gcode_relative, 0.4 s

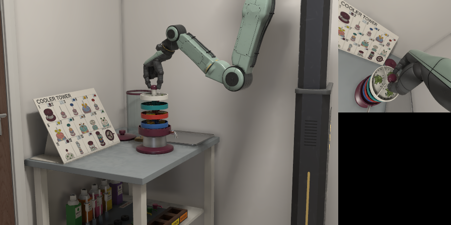R 585 -120 301, -1 0 -100, 92 -38 0, 22, tips 18 28 149, 20 84 150, 9 54 77, -14 52 69. Camera -238 1842 548, 35 -92 -17, -93 -36 -1

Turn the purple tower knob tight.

G91 G1 X0.4 Y0.6 Z0.3 A0.0 B0.0 C34.2 S20.2
M100 (middle) -0.5 -0.8 4.9
M100 (ring) 0.0 -2.3 6.4
